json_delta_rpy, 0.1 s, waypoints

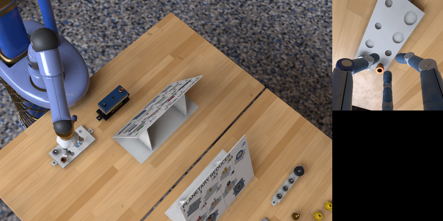R 387 -151 84, 0 1 -100, 100 -1 0, 36, tips 0 -26 147, 22 13 146, -22 13 146. Base. Camera 972 -423 1734, -22 38 -90, 73 67 11

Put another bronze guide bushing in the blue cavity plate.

{"arm": {"position": {"x": 6.0, "y": -52.4, "z": -35.3}, "rotation": {"roll": -0.2, "pitch": -0.3, "yaw": 0.5}, "thumb": {"thumb_x": 0.0, "thumb_y": -0.1, "thumb_z": 0.0}, "index": {"index_x": 0.1, "index_y": 0.1, "index_z": 0.0}, "middle": {"middle_x": 0.4, "middle_y": 0.1, "middle_z": 0.0}}, "base": {"forward": 0.4, "left": 0.2, "turn_left": 0.0}}
